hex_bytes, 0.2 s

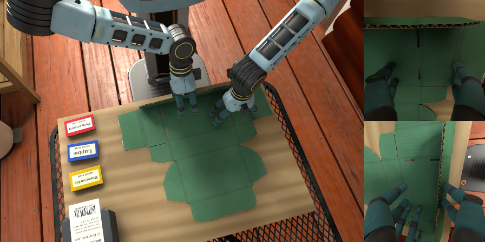R 8 749 383, 6 97 -24, -24 25 94, 67, tips 19 -41 131, 19 42 131, -19 43 131, -19 -40 131. L 164 795 372, 0 100 -1, 97 0 25, 111, tips 19 64 131, 19 -64 131, -19 -63 131, -19 63 132. Base. Camera 1560, 0 92 40, 100 0 0

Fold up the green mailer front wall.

80576C8A076180D7FA8C98008008008007F18008007F380080080080080080080080080080027C8007E78068008278068008278078007D8800800800800
